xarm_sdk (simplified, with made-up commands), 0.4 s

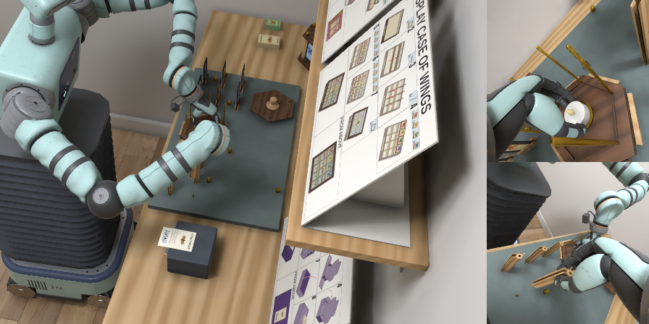R 507 -182 997, 0 0 -100, -36 93 0, 9, tips 13 28 105, 19 45 105, 6 53 106. L 505 54 875, -6 -2 -100, -100 -7 6, 38, tips 13 -13 104, 20 -63 105, 5 -64 105. Base. Camera 636 -1214 2199, 0 65 -76, 99 10 9
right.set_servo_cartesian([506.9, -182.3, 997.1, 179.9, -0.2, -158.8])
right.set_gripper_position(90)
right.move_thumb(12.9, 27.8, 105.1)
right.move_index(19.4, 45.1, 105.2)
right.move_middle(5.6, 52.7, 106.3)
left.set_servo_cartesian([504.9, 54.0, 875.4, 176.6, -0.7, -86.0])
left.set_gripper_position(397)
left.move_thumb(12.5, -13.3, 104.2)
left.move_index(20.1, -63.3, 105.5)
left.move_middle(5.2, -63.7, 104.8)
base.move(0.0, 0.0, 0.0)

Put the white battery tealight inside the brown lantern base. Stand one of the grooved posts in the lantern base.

right.set_servo_cartesian([504.5, -92.7, 1045.2, 179.8, -0.4, -196.1])
right.set_gripper_position(0)
right.move_thumb(13.1, 31.6, 104.2)
right.move_index(19.2, 44.2, 105.0)
right.move_middle(5.3, 49.5, 104.9)
left.set_servo_cartesian([504.5, 57.0, 946.9, 176.6, -0.8, -86.0])
left.set_gripper_position(464)
left.move_thumb(12.6, -10.8, 104.2)
left.move_index(20.1, -68.3, 105.5)
left.move_middle(5.2, -67.7, 104.8)
base.move(0.0, -0.3, 0.0)
